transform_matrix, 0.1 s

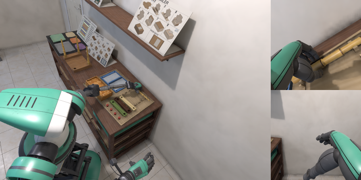R 531 -55 340, 10 64 -77, 84 36 41, 96, tips 15 -12 123, 21 106 124, 4 106 125, -13 107 122, -28 104 102. L 498 745 33, 17 19 -97, -64 -73 -25, 31, tips 15 -24 125, 21 -70 126, 4 -70 126, -13 -70 121, -28 -72 109. Base. Camera 427 -359 1191, 2 69 -72, 99 10 12
right matrix: -0.535 0.838 0.105 0.531 0.685 0.358 0.635 -0.055 0.495 0.412 -0.765 0.340; gripper: 0.096; thumb: 0.015 -0.012 0.123; index: 0.021 0.106 0.124; middle: 0.004 0.106 0.125; ring: -0.013 0.107 0.122; little: -0.028 0.104 0.102
left matrix: 0.753 -0.637 0.166 0.498 -0.658 -0.729 0.188 0.745 0.001 -0.251 -0.968 0.033; gripper: 0.031; thumb: 0.015 -0.024 0.125; index: 0.021 -0.070 0.126; middle: 0.004 -0.070 0.126; ring: -0.013 -0.070 0.121; little: -0.028 -0.072 0.109
base: 0.000 0.000 0.000

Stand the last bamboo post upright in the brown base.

right matrix: -0.535 0.838 0.104 0.531 0.684 0.358 0.635 -0.055 0.495 0.412 -0.765 0.341
left matrix: 0.754 -0.636 0.167 0.498 -0.657 -0.729 0.191 0.746 0.001 -0.254 -0.967 0.031; thumb: 0.015 -0.025 0.125
